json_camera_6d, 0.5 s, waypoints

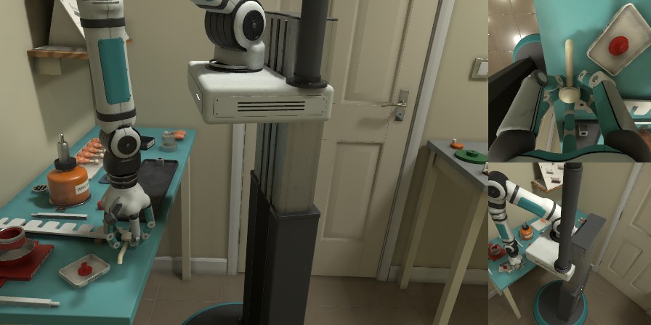R -270 181 910, -5 91 41, -57 -36 74, 28, tips 0 -22 146, 21 -7 147, 13 18 146, -13 18 146, -20 -7 147. Base. Camera 591, 5 -92 -40
{"arm": {"position": [-0.270, 0.181, 0.910], "rotation": [-0.820, 0.195, -0.538, -0.570, -0.359, 0.739], "gripper": 0.028, "thumb": [0.000, -0.022, 0.146], "index": [0.021, -0.007, 0.147], "middle": [0.013, 0.018, 0.146], "ring": [-0.013, 0.018, 0.146], "little": [-0.020, -0.007, 0.147]}, "base": [0.000, 0.000, 0.000]}

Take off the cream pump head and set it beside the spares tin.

{"arm": {"position": [-0.267, 0.214, 0.919], "rotation": [-0.844, 0.176, -0.507, -0.534, -0.353, 0.768], "gripper": 0.013, "thumb": [0.000, -0.011, 0.140], "index": [0.004, -0.004, 0.138], "middle": [0.002, 0.007, 0.139], "ring": [-0.003, 0.007, 0.139], "little": [-0.005, -0.003, 0.139]}, "base": [0.000, 0.000, 0.000]}
